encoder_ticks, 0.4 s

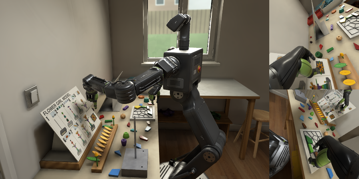R joints 90 46 -135 135 25 -28 48, 263 -75 856, -2 1 -100, 27 96 1, 21, tips 15 22 124, 15 72 126, 7 43 74, -10 40 66, -21 39 59. L joints 38 76 -39 96 100 -60 -38, 459 389 958, 0 0 -100, -68 73 0, 17, tips 15 -24 124, 15 -70 125, 7 -44 74, -9 -40 66, -21 -39 59. Torso joints 460. Base. Camera -386 1208 1438, 52 -79 -31, -84 -54 -2
3077,2568,512,3582,2330,1734,2593,21,15,22,124,15,72,126,7,43,74,-10,40,66,-21,39,59,2479,2908,1604,3140,3185,1364,1617,17,15,-24,124,15,-70,125,7,-44,74,-9,-40,66,-21,-39,59,460,0,0,2048

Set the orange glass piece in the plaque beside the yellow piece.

3079,2567,511,3579,2332,1737,2593,21,15,22,124,15,72,126,6,44,73,-10,40,65,-21,39,59,2481,2905,1604,3137,3184,1363,1616,17,15,-24,124,15,-69,125,6,-44,74,-10,-40,65,-21,-39,59,460,10,-89,2167
